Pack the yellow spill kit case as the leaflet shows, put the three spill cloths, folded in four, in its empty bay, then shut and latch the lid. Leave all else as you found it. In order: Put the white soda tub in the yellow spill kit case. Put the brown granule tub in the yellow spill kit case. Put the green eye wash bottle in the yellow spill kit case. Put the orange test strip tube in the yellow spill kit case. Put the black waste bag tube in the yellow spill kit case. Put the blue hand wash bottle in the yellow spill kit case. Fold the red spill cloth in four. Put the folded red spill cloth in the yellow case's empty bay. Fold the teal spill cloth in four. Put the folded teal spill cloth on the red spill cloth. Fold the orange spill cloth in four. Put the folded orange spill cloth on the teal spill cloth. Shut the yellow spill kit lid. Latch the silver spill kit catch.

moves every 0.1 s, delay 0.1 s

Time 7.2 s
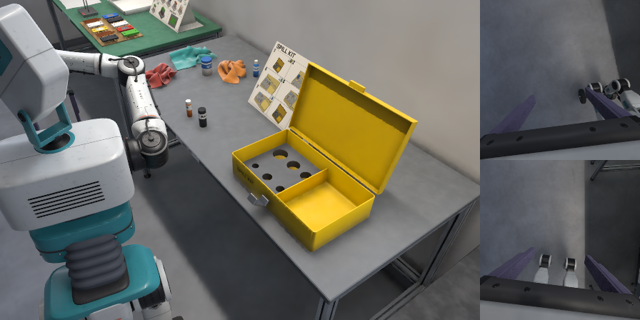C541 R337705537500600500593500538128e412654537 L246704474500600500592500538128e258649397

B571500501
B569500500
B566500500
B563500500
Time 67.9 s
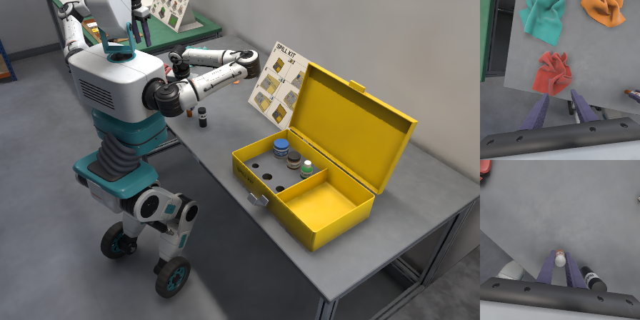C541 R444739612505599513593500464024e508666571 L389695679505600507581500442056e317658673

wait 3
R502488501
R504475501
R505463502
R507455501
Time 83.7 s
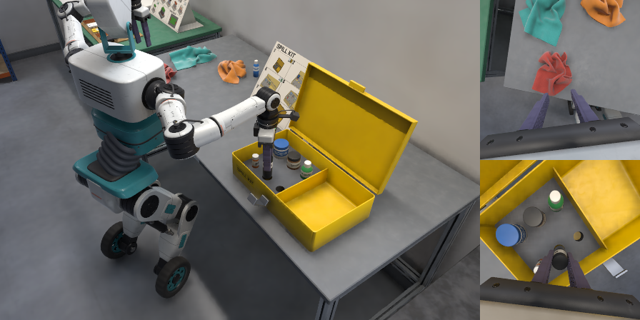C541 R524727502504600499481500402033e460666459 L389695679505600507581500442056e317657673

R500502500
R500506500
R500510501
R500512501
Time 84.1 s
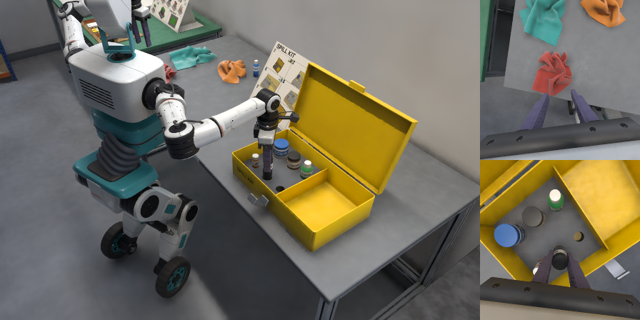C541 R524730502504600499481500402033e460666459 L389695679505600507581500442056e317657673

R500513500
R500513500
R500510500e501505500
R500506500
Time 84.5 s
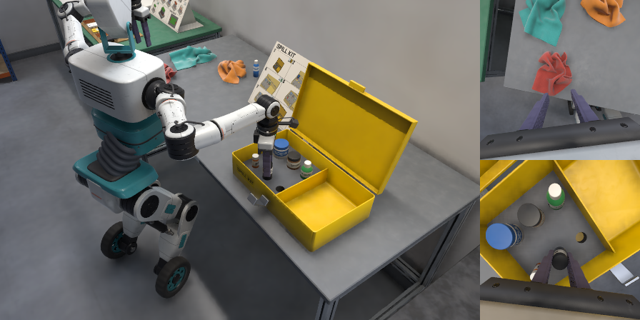C541 R524735502504600499481500402033e460666459 L389695679505600507581500442056e317657673

hold
R500501500
hold
hold
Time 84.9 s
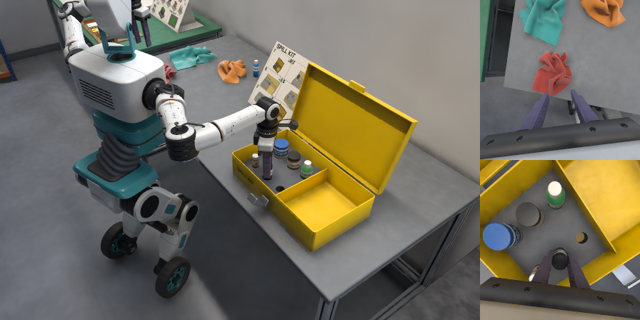C541 R524736502504600499481500402033e460668459 L389695679505600507581500442056e317658673

R500500500500500501517
hold
hold
hold
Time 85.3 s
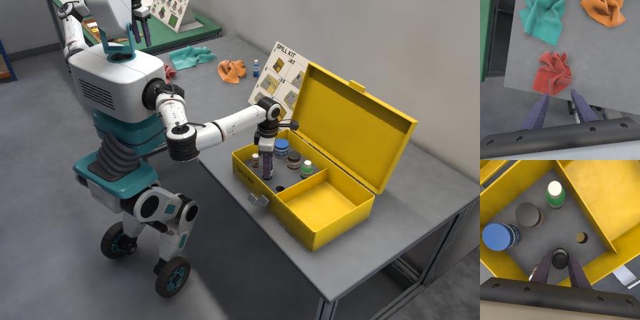C541 R524736502503600499481500402047e461667459 L389695679505600507581500442056e317658673

hold
hold
R500488500
R499475500
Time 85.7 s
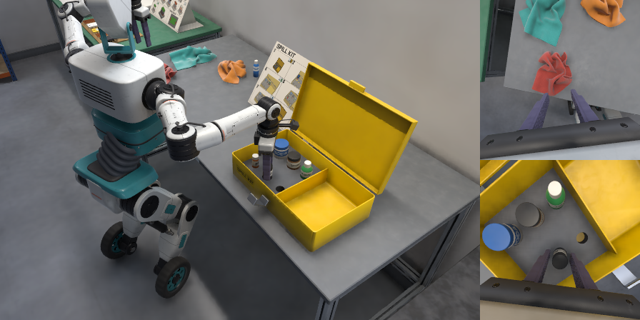C541 R524735502503600499481500402050e461667459 L389695679505600507581500442056e317658673

R499464502
R499458506500499499500
R497463519501495498500e509497503
R494473533501491497500e515502504
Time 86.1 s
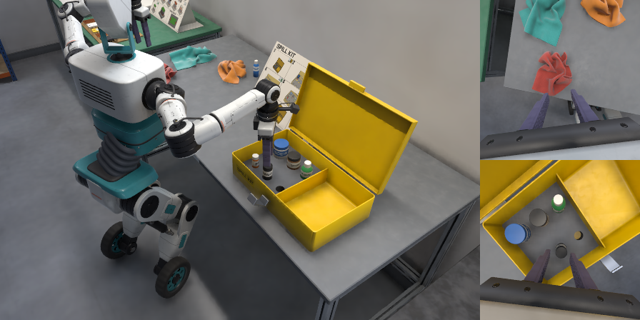C541 R524719504505600499483500402050e461665460 L389695679505600507581500442056e317658673

R492486543501489495500
R491495547501488494500
R491497548501488495500
R491498548501488495500
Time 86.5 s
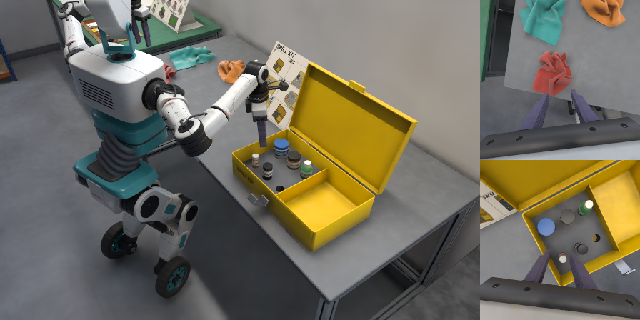C541 R520713523512599502500502400050e468665462 L389695679505600507581500442056e317658673

R491498549501487495500
R491498549502487495500
R491498549502488495500
R491498549502488495500
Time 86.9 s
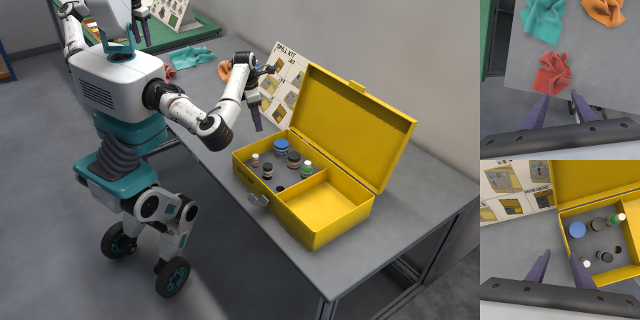C541 R516712544520598506519502402050e482666469 L389695679505600507581500442056e317658673

R491498549502487495500
R491497549501487494500
R491497549501488494500
R491499549502488495500e538528561
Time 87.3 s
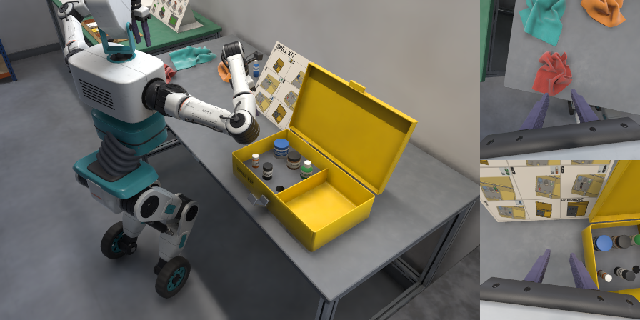C541 R512711565527596511537501407050e502674486 L389695679505600507581500442056e317658673

R491500549502489495500e528518559
R491500550503490495500e520509552
R492501550504491495500e513500544
R493502550504493495500e509492539 Le500500500
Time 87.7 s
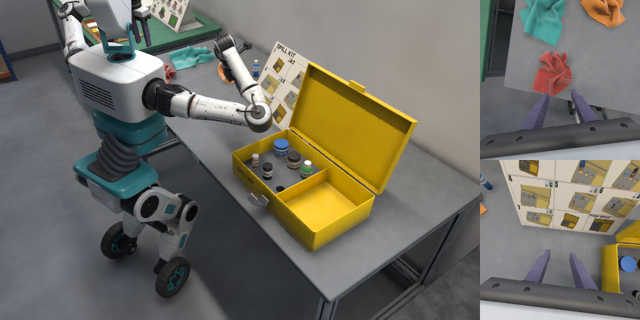C541 R508711587531593519551501414050e515683512 L389695679505600507581500442056e317658673

R493502550504493495500e507487536
R493502550504493495500e504489534 Le499500500
R493503549505493496500
R493503550505493496500
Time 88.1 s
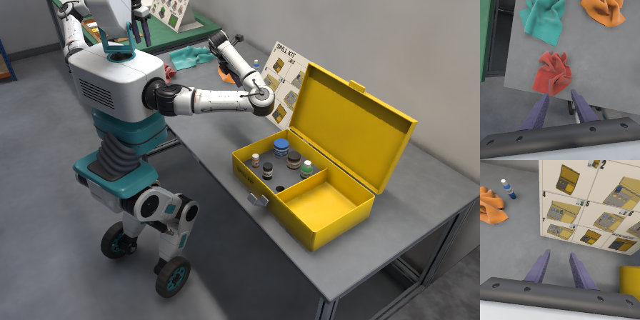C541 R504712609536589527560500420050e518678530 L389695679505600507581500442056e317657673

R493503550505493496500
R493504550505493496500
R493504550505493496500
R494503550504493495500
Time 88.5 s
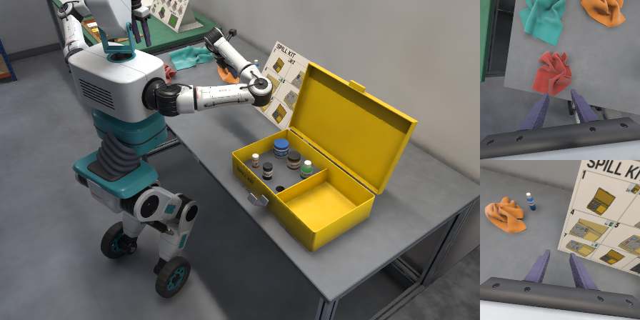C541 R501713631538585536568501426050e517679547 L389695679505600507581500442056e317657673

R494503550504493495500
R494503550505493496500
R498505550505492496500
R503507549505492495500
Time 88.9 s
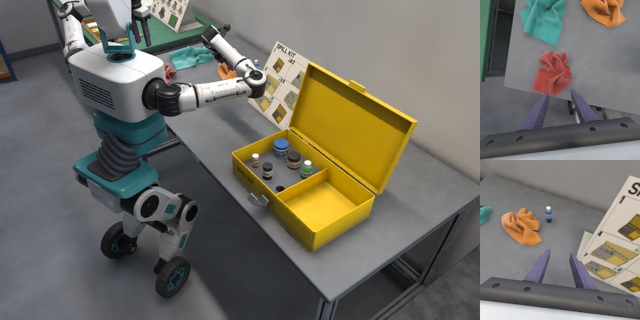C541 R498714653539580545575500434050e513680562 L389695679505600507581500442056e317657673

R507508545505495496500
R511509540504497498500
R515510536503498498500
R518511534503499498500
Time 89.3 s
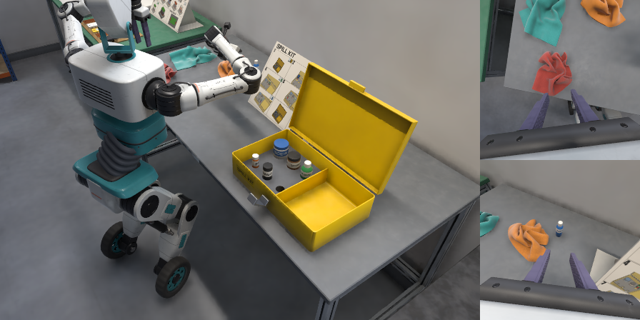C541 R501718672540576552579499439050e509682571 L389695679505600507581500442056e317657673

R520512532503499499500
R522513531503499499500
R523513531503499499500
R521512530503498499500
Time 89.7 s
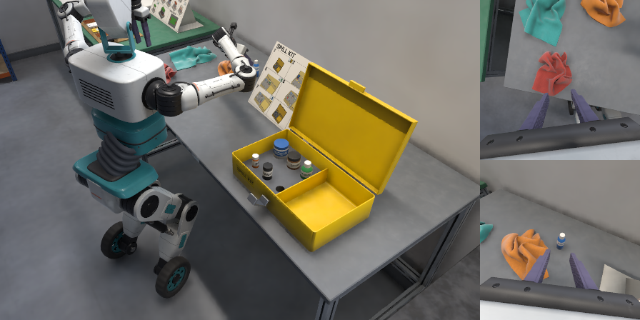C541 R511723688541573555580499440050e503684580 L389695679505600507581500442056e317657673

R517510523502499499500
R512507514502500499500
R507504506
hold
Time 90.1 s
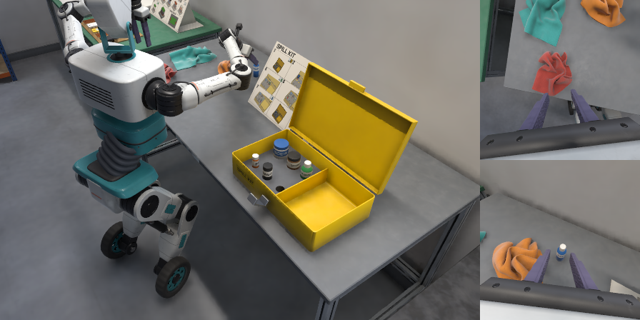C541 R515726696542571557581500441050e500685583 L389695679505600507581500442056e317657673

hold
hold
hold
hold
R503505504
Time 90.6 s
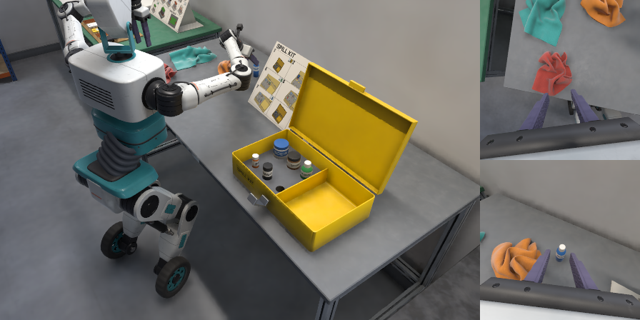C541 R516726696542571557581500441050e500686583 L389695679505600507581500442056e317657673

R506510507
R508514510
R511516512
R511518513
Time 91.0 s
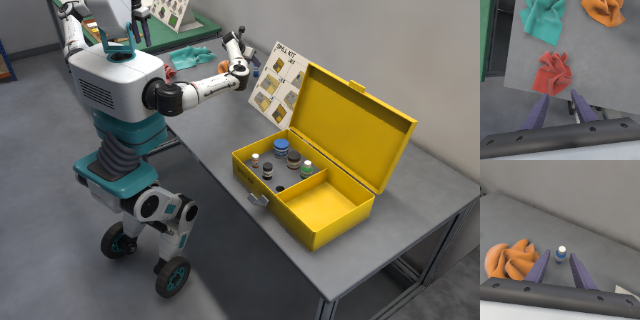C541 R519731699542571557581500441050e498687585 L389695679505600507581500442056e317657673

R511518512
R509514510
R506509507
hold
